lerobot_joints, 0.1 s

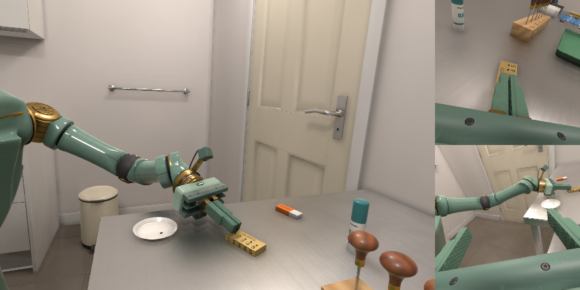R joints 34 61 31 138 -73 74 -36, 427 -211 208, 31 93 -18, 94 -33 -4, 110. L joints 82 22 -49 78 44 -42 -148, 836 89 26, 85 -43 -28, -45 -89 1, 1. Torso joints 84. Camera 941 -359 269, -30 94 -19, 95 31 4
{"right_j1.pos": 33.7, "right_j2.pos": 61.1, "right_j3.pos": 31.2, "right_j4.pos": 138.1, "right_j5.pos": -72.8, "right_j6.pos": 73.7, "right_j7.pos": -36.0, "right_grip.pos": 100, "left_j1.pos": 82.1, "left_j2.pos": 22.2, "left_j3.pos": -49.1, "left_j4.pos": 78.3, "left_j5.pos": 44.0, "left_j6.pos": -41.9, "left_j7.pos": -147.7, "left_grip.pos": 1, "t1.pos": 83.6}

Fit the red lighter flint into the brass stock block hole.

{"right_j1.pos": 33.7, "right_j2.pos": 61.1, "right_j3.pos": 31.2, "right_j4.pos": 138.0, "right_j5.pos": -72.8, "right_j6.pos": 73.7, "right_j7.pos": -36.0, "right_grip.pos": 100, "left_j1.pos": 82.2, "left_j2.pos": 22.0, "left_j3.pos": -49.2, "left_j4.pos": 77.8, "left_j5.pos": 44.0, "left_j6.pos": -41.7, "left_j7.pos": -147.8, "left_grip.pos": 3, "t1.pos": 83.5}
